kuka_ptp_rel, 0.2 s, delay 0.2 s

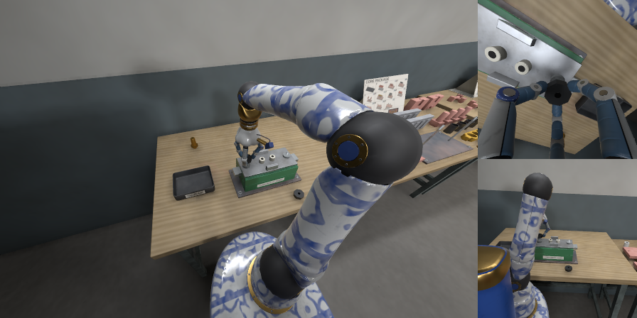R joints -102 -16 -97 105 -16 74 -80, 434 -40 155, 1 1 -100, 1 100 1, 36, tips 0 -26 146, 23 13 146, -23 12 146. Torso joints 429. Base. Head -18 46. Camera 17 126 604, 66 -21 -72, -31 -95 0

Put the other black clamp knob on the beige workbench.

PTP_REL {A1 15.14, A2 -1.33, A3 17.81, A4 5.12, A5 -0.84, A6 -0.60, A7 3.56}
GRIP(21.7)
